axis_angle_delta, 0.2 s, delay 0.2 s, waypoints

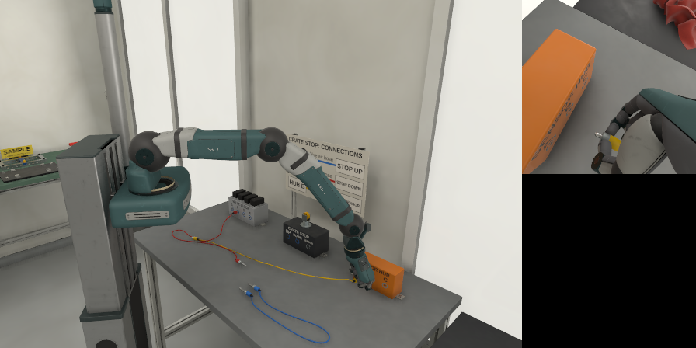R 692 -4 874, -5 55 -83, 39 -76 -53, 2, tips 19 34 106, 18 57 108, 7 45 63. Base. Camera 276 -1020 1625, 9 94 -33, 100 -10 -1

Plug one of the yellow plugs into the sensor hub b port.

position: 3.6 0.6 -2.3; rotation: 0.20 0.21 -0.96 2.1; gripper: 0.0; thumb: 0.0 0.8 -0.4; index: 0.1 -0.8 -0.4; middle: 0.0 0.0 0.0
base: 0.0 0.0 0.0
